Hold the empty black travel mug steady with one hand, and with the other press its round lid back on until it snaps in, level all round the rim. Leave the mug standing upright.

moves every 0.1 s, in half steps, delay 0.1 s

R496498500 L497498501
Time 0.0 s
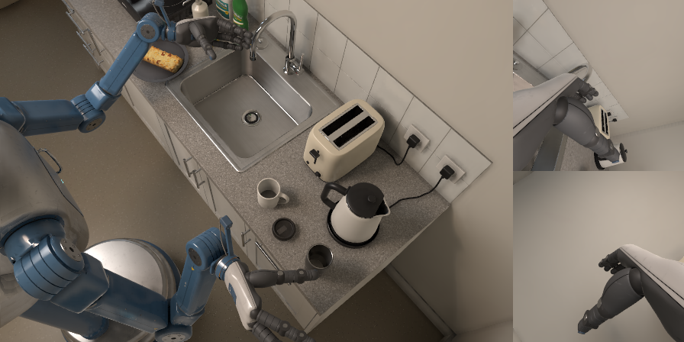C563 R526735287599503484486463408136t521485675i530648677m506649678r482650673l460647646e433847295 L477764496572498431432477430136t521515675i530352677m506351678r482350673l460353646e337834478

hold
Li501500500m501500500r500515502l500503502
Li503500500m502500500r501559491l502531509
R497496501 Li503500500m503500500r502583458l509576494
Lr503570425l510586454
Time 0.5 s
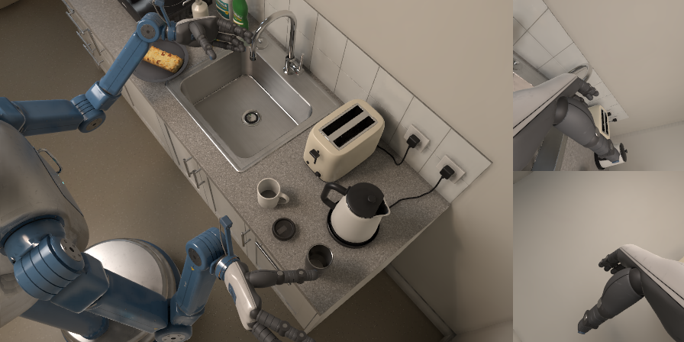C563 R526735287599503484486463408136t521485675i530648677m506649678r482650673l460647646e433847295 L477764496572498431432477430136t521515675i532352677m507351678r483393670l462375654e337834478

Lr502531435l506554436
L496498500l501513452
Lr501500492l499498479
Li501502501r501500497l501498491
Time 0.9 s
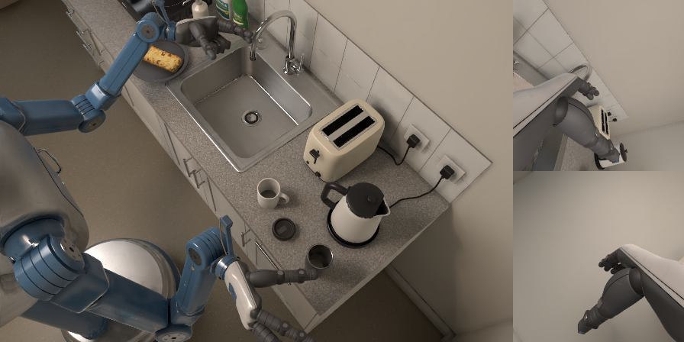C563 R526735288599503484486463408136t521485675i530648677m506649678r482650673l460647646e433847295 L477764496572498431432477430136t521516675i533352677m509351678r485443596l469445589e336834478

R500500500500498500500t500503501i500497501m500496500r500496500l500497501 L499500490504502497500t500496501i501507501m500504500
R508506502501496503500t500507501i500493501m500493500r500493500l500495503 L504506475510502499500t500493502i500510501m500507500l501500498
R521516507501494507500t500510501i500490501m500490500r500490500l500493504 L512516452520506497500t500491501i500511500m500510500
R533526511501490512500t500510500i500490500m500490500r500490500 L518524433528508495500t500490500i500509499m500510500
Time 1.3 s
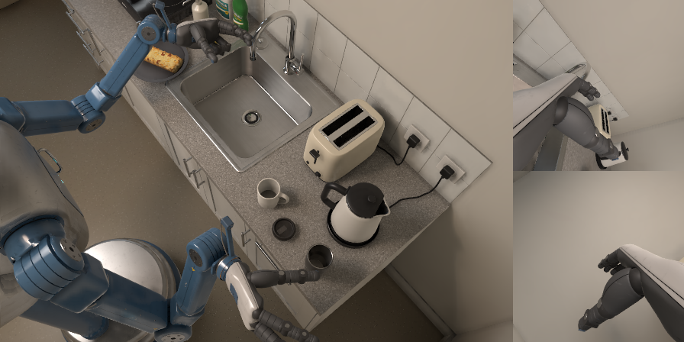C563 R528737288599505487489463408128t521492677i530640678m506642678r482642673l460642649e433847295 L478766491571502429430483430127t522509677i533363678m509358678r486443594l470445585e336834477

R541534513501488514500t500510500i500491500m500489500r500490500l501494503e503498495 L520532420532510495500t500489500i500509500m500511500
R545540513502484517500t500504501i500499500m500499500r500495500l501495502e503496490 L522532414535510494500t500490500i500504500m500510500
R547544514503484520500t500517501i500492501m500495500r500495500l500494502e503496490 L522530412537510495500t500496500i500503500m500505500
R546546516502482522500t500503500i500498500m500498500r500498500l499500500e503496490 L523530410537510495500i500501500m501500500
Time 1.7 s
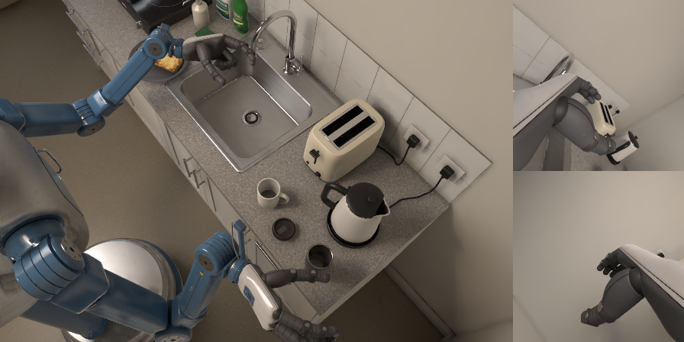C563 R537745291599515495501464407113t521500677i530634678m506635678r482634673l461635652e433847294 L482773475566515427426500433106t522497677i534370678m509370678r486443594l470445585e336836475

R541548517500482521500t500500499i500498499m500496500r500498500l500499501e503498490 L521530411537510495500t500494500i500505500m500503500r500499499l501500498
R533550518500482521500t500502500i500499500m500497500e499500488 L521532411537510495500t500499500i500501500m500502500r499500500l501500500
R523548517502482522500t500497500i500500499m500499500e496500486 L522532409535512494500t500497500i500501500
R515548515502482522500e492498485 L522530409535512494500t500501500i500498500r500500501l500500501
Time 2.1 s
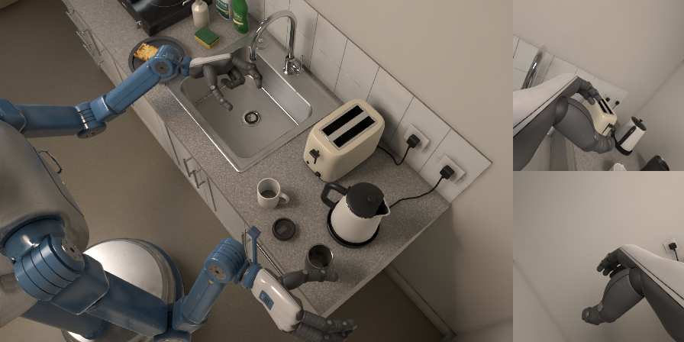C563 R546756295595529508518466408101t521507677i530630678m506630678r482631673l461632653e433847292 L487781457562532429422520441100t522494677i533374678m509372678r486443593l470445584e338837473

R506550515500482521500i500501500e489502483 L522532409537510495500
R500550513501482519500e485504481 L522530409538510493500
R495550513501480519500e485504478 L522532409537512495500
R493550512500480521500e485504478 L522532409535512494500e527490496
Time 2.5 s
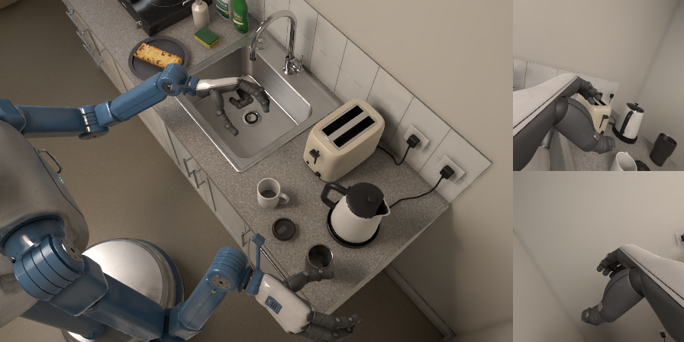C563 R547768299589542520534471410106t521503677i530631678m506630678r482631673l461631653e430847288 L492789438558548435419538455101t522494677i534372678m509372678r486443594l470445585e341837470

R490550510498482520500e483502477 L522532409535510494500e524478518
R487550511498482520500e480502478 L522532409537510495500e528476515
R483552511500480521500e478504477 L520532408537510495500e535476507
R478552511500480521500e477504476 L522532405535512494500e539470512
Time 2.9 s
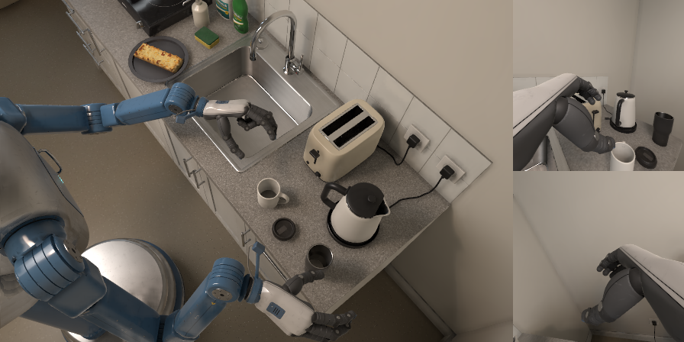C563 R545779302579553531549477416106t521503677i530630678m506630678r482631673l461631653e425848283 L497797420556562445418550473101t522495677i533372678m509372678r486443594l470445585e347834472

R475550509499480518500e475504475 L521534407536512492500e544470508
R469550511499480518500e475504475 L520532408538510493500e547478489
R466550509501480519500e474504477 L521534407537510495500
R461546509499480518500e474502477 L522534405537510495500
